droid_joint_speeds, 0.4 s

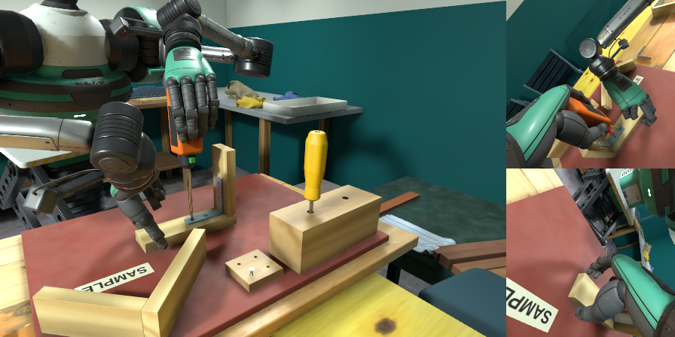R joints 84 45 -84 91 -60 85 53, 446 -101 35, 11 35 -93, -95 31 0, 62, tips 15 8 125, 24 85 126, 6 85 125, -10 40 66, -21 39 59. L joints 92 36 -72 122 61 -76 44, 458 -27 191, 7 -2 -100, -76 65 -7, 32, tips 29 -27 123, 18 -77 125, 3 -71 125, -12 -68 122, -28 -71 109. Torso joints 194. Base. Camera 862 -392 312, -55 76 -33, 81 59 0

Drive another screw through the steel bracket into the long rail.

[0.00, 0.00, 0.00, 0.00, 0.00, 0.00, 0.00, 0.35, 0.000, 0.000, 0.000, 0.000, 0.000, 0.000, 0.000, 0.000, 0.000, 0.000, 0.000, 0.000, 0.000, 0.000, 0.000, 0.04, -0.13, -0.01, -0.20, 0.12, -0.07, -0.09, 0.82, 0.000, 0.000, 0.000, 0.000, 0.000, 0.000, 0.000, 0.000, 0.000, 0.000, 0.000, 0.000, 0.000, 0.000, 0.000, 0.000, 0.000, 0.000, 0.000]
